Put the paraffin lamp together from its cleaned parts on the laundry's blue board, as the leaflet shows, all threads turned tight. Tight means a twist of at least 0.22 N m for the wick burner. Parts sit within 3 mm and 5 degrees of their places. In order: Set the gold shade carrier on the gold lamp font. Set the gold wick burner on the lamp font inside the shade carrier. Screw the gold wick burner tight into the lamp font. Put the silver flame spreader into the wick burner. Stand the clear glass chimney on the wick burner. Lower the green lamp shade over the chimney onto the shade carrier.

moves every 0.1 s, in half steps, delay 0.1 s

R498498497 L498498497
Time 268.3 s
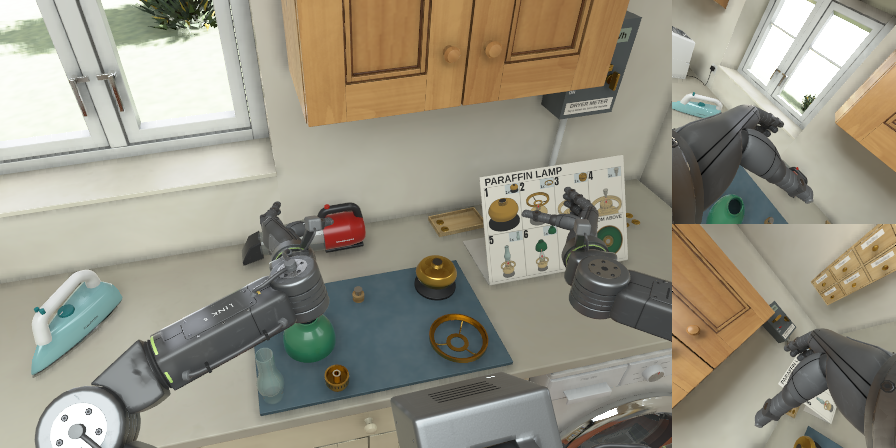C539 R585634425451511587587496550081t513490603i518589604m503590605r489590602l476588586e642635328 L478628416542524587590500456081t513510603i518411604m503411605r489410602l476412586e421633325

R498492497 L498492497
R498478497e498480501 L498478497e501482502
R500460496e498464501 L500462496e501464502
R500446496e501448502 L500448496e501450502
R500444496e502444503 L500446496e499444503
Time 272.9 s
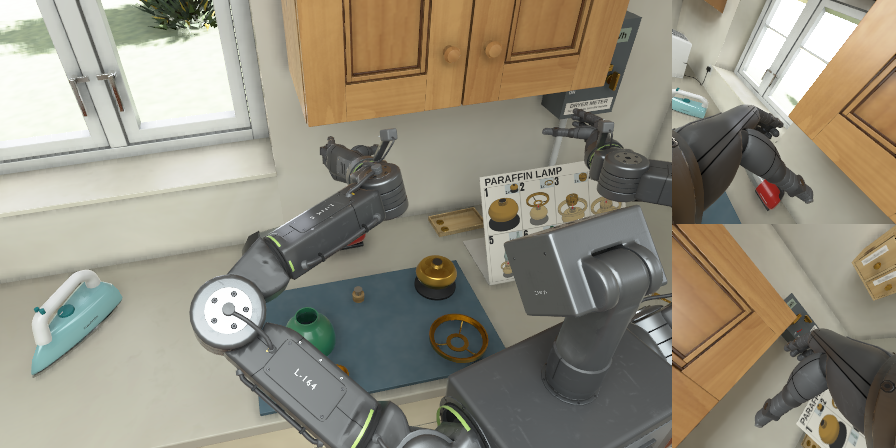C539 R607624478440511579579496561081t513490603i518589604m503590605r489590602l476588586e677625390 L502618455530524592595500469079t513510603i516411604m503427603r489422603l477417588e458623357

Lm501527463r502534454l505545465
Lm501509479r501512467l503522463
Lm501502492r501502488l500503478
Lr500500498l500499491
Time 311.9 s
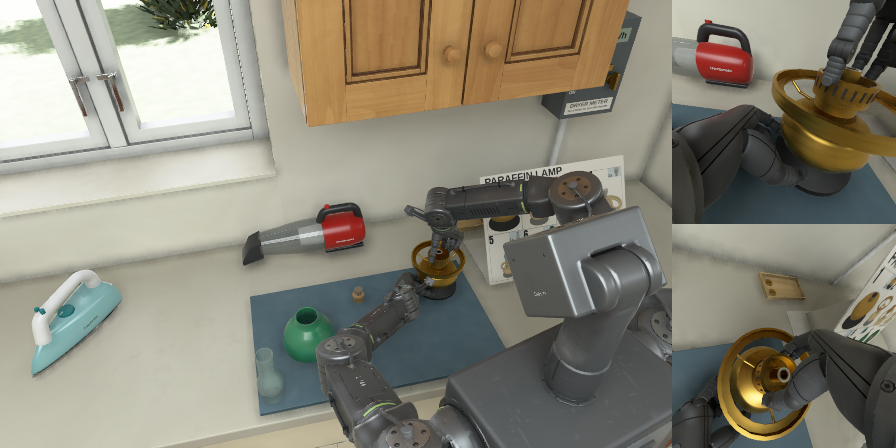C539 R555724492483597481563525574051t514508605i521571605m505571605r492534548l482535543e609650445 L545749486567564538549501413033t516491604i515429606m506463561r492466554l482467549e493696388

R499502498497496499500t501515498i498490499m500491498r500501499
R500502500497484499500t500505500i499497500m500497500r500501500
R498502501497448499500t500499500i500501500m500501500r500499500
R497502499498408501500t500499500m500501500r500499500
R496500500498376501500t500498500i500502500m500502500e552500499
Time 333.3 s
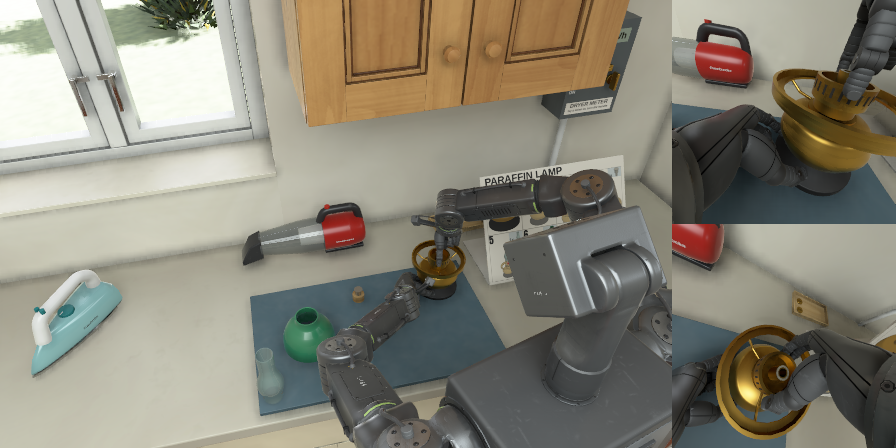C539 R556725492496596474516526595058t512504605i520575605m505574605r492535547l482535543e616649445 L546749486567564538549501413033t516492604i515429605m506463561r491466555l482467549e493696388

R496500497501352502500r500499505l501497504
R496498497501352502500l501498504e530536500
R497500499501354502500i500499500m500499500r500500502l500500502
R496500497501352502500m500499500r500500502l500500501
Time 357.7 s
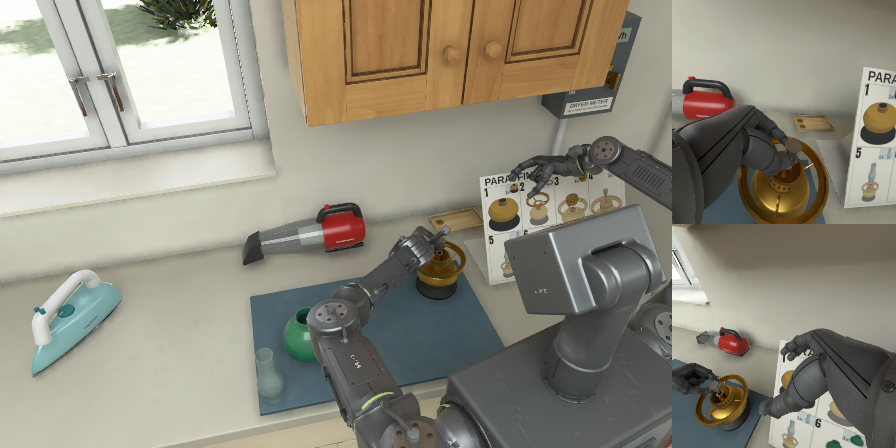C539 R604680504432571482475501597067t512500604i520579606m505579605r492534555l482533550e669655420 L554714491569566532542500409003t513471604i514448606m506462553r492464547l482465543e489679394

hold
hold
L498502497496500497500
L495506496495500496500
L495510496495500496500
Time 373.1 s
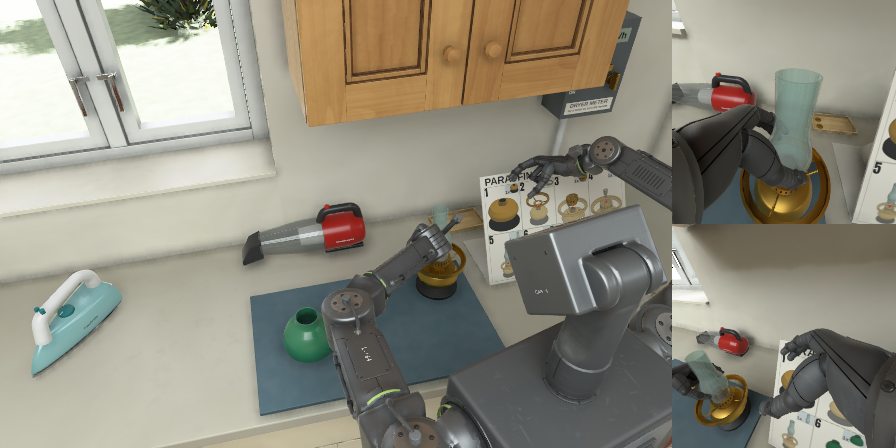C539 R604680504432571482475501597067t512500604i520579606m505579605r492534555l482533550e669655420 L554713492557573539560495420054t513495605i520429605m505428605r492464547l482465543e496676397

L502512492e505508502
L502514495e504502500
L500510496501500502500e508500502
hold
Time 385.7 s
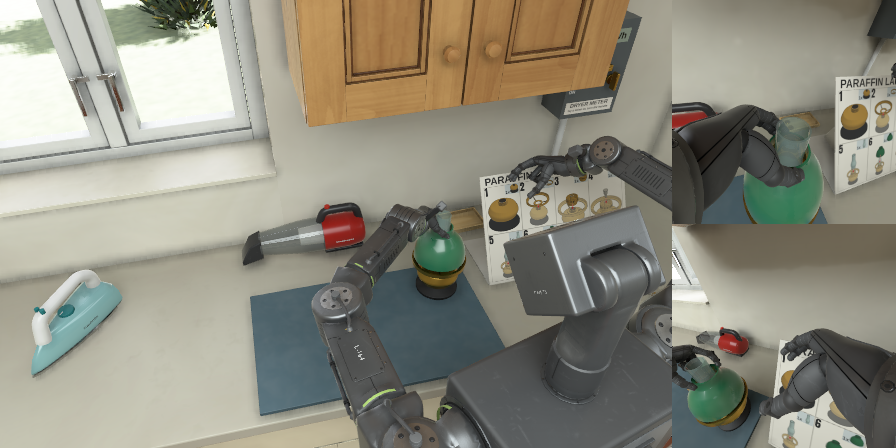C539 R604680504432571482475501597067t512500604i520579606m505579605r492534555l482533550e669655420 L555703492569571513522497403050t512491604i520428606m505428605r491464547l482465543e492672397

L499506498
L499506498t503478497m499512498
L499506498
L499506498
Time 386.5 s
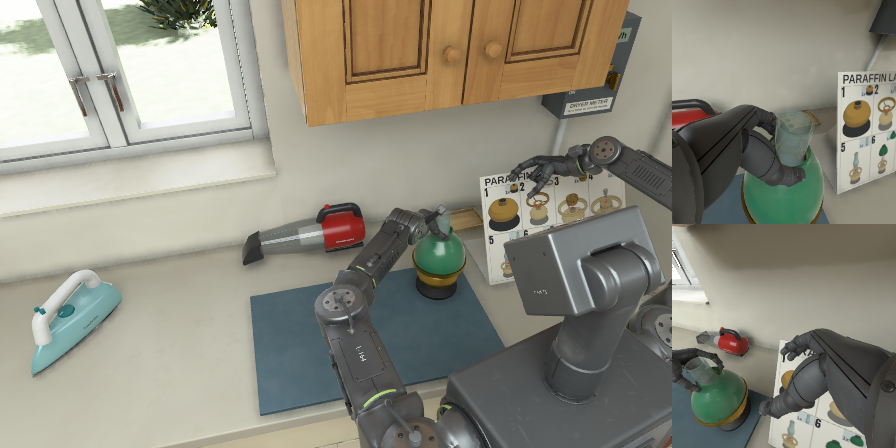C539 R604680504432571482475501597067t512500604i520579606m505579605r492534555l482533550e669655420 L555705493569571513522497403050t514491605i520428606m505428605r491464547l482465543e494673397

L498504485509500500500
L499504487506500499500
hold
hold
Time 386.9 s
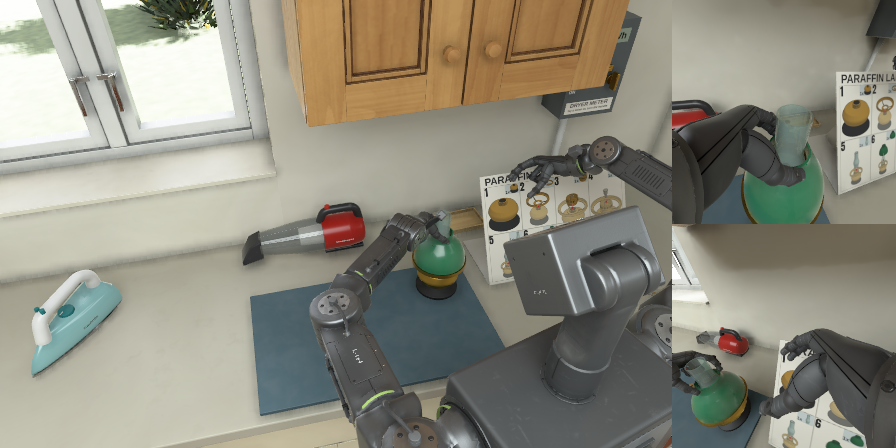C539 R604680504432571482475501597067t512500604i520579606m505579605r492534555l482533550e669655420 L555706492569571516522501403050t513491605i520428606m505428605r491464547l482465543e491675396

L499498494
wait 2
Lt501483498i499508500m500509499
L500498496t500494500i500503500m500503500
Lt500501500i500499500m500499500
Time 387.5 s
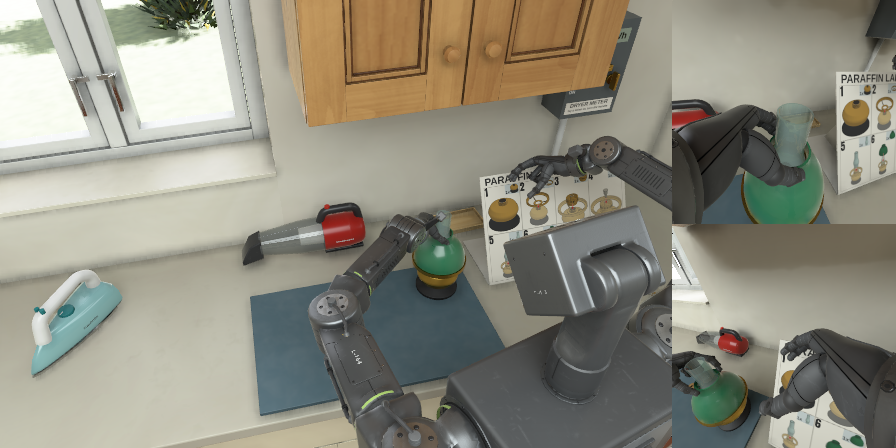C539 R604680504432571482475501597067t512500604i520579606m505579605r492534555l482533550e669655420 L554707491569570517522501403051t513491605i520428606m505428605r491464547l482465543e491675395

Lt500501500i500499500
Lt500501500i500498500m500498500
Lt500502500i500498500m500497500
Lt501507500i500494500m500494500r500501501l500501501
Lt500509500i500492500m500493500r500502503
Lt500507500i500495500m500496500r500501505l500502504
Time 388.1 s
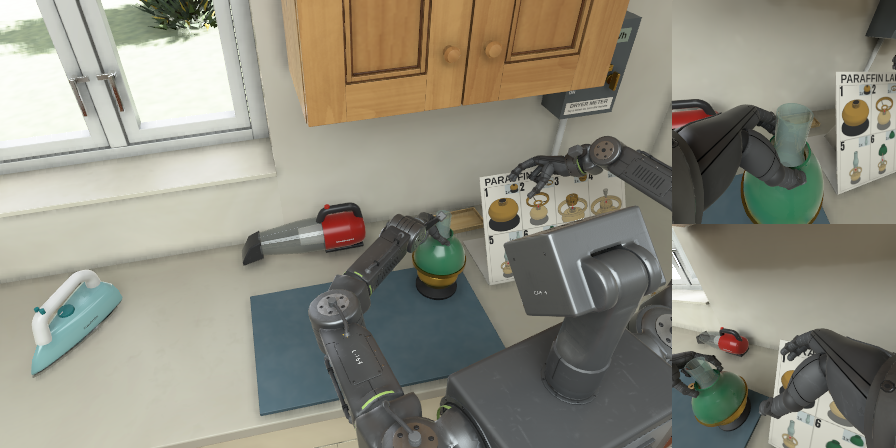C539 R604680504432571482475501597067t512500604i520579606m505579605r492534555l482533550e669655420 L555707491569570516522501403059t513495605i520424606m505424605r491464547l482465543e491675396

Li500499500r500501504
L497496495l501502503
L481490490t500499500r500500502l501500504
L463484486t500499500r500500502e472488490
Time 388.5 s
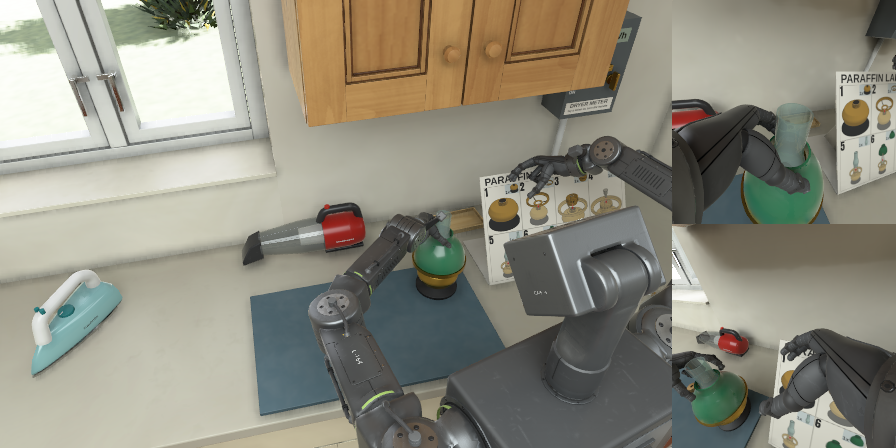C539 R604680504432571482475501597067t512500604i520579606m505579605r492534555l482533550e669655420 L555707491569570516522501403070t513502605i520420606m505419605r492466552l482467547e491675396

L445478483
L431474479r500500502l500500501
L415470474
L399468471
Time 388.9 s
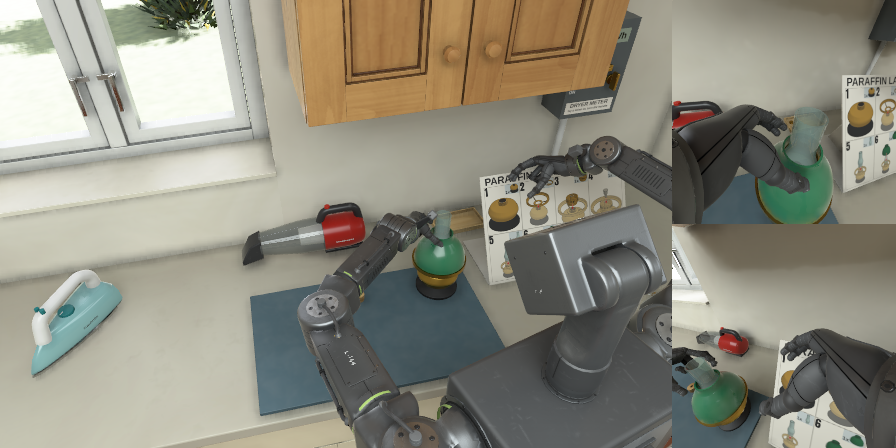C539 R604680504432571482475501597067t512500604i520579606m505579605r492534555l482533550e669655420 L548704490569570517523501403069t513501605i520420606m505419605r492466554l482467550e485673393

L380466468r500500501
L370468464e423488451
L379472467e434490454
L401476470
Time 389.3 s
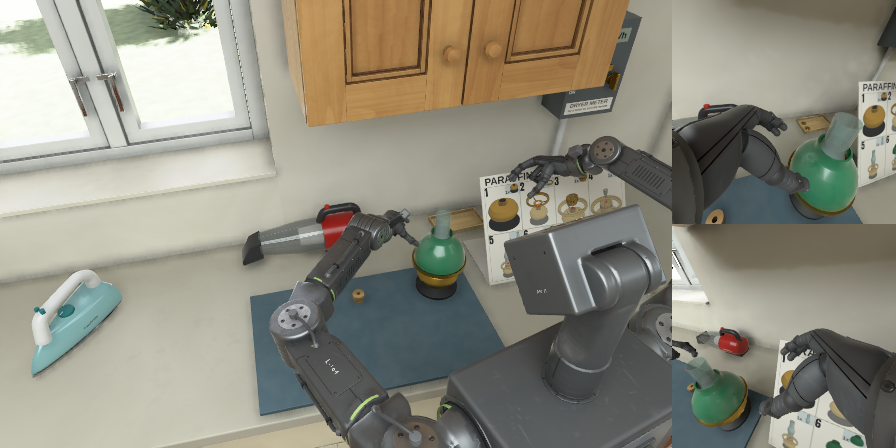C539 R604680504432571482475501597067t512500604i520579606m505579605r492534555l482533550e669655420 L531699486569570517523501403069t513501605i520420606m505419605r492466555l482467550e473672387

L436484480
L465492487
L487496493
hold
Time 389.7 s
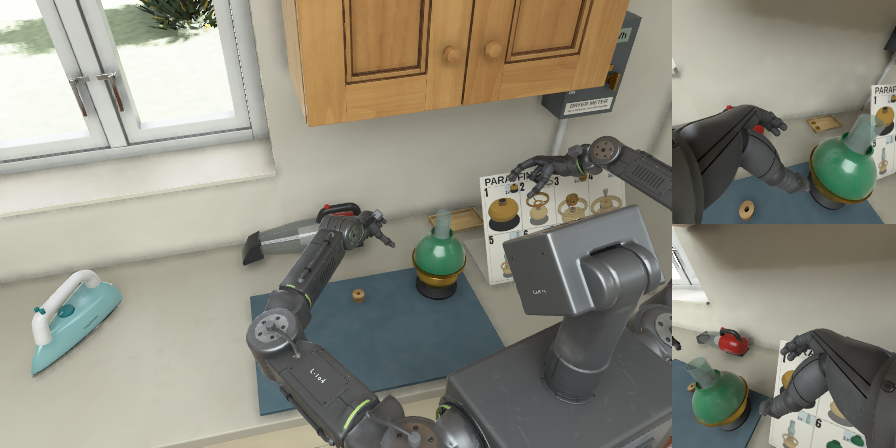C539 R604680504432571482475501597067t512500604i520579606m505579605r492534555l482533550e669655420 L519697482569570516522501403069t513501605i520420606m505419605r492466555l482467550e466671382

hold
hold
hold
hold
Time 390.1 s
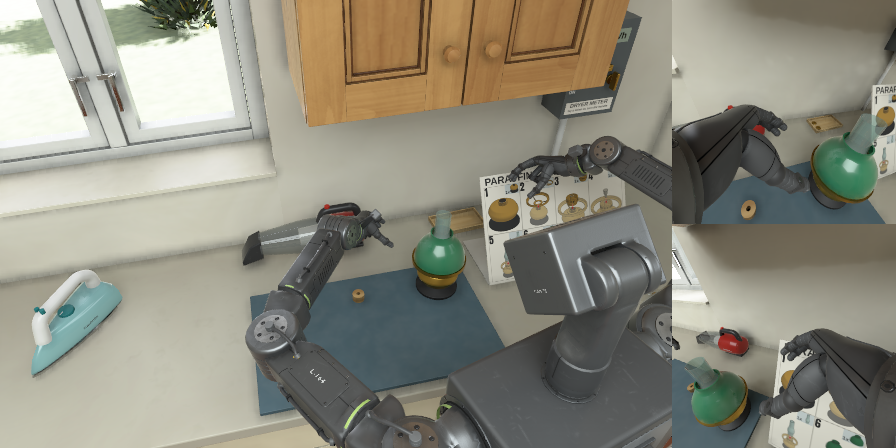C539 R604680504432571482475501597067t512500604i520579606m505579605r492534555l482533550e669655420 L518697482569570516522501403069t513501605i520420606m505419605r492466555l482467550e466671381

hold
hold
hold
hold
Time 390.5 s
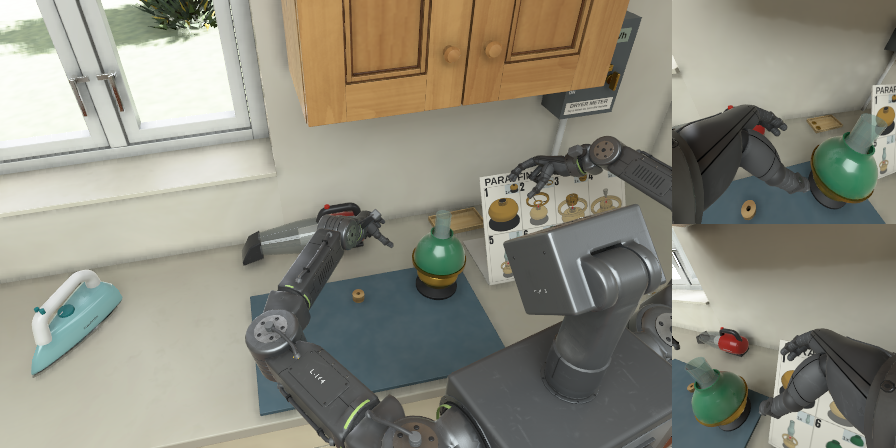C539 R604680504432571482475501597067t512500604i520579606m505579605r492534555l482533550e669655420 L518697482569570516522501403069t513501605i520420606m505419605r492466555l482467550e466671381

hold
hold
hold
hold
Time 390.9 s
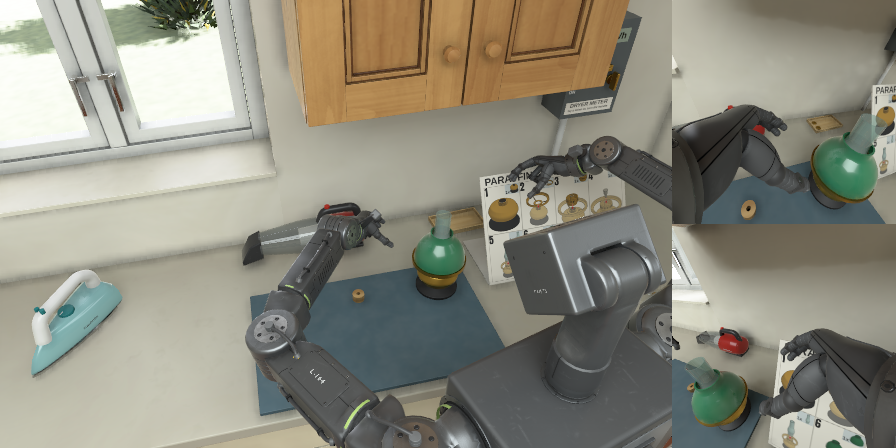C539 R604680504432571482475501597067t512500604i520579606m505579605r492534555l482533550e669655420 L518697482569570516522501403069t513501605i520420606m505419605r492466555l482467550e466671381

done
